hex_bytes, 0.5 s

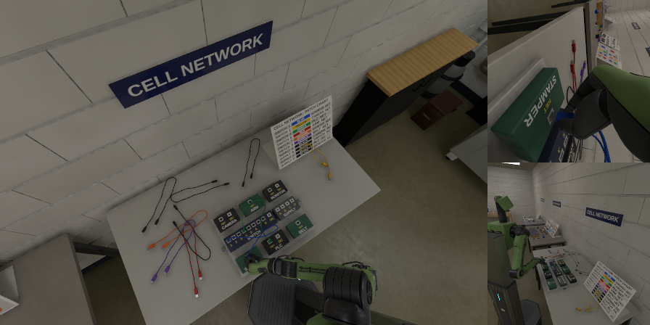R 50 1195 56, -41 68 61, -83 0 -56, 1, tips 16 36 124, 16 60 125, 7 45 63, -10 43 55. Base. Camera 2116, 2 91 42, 100 -2 0

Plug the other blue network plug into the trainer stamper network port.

8357CD830800800800FFF8078277E28067D97D9800800800800800800800800800
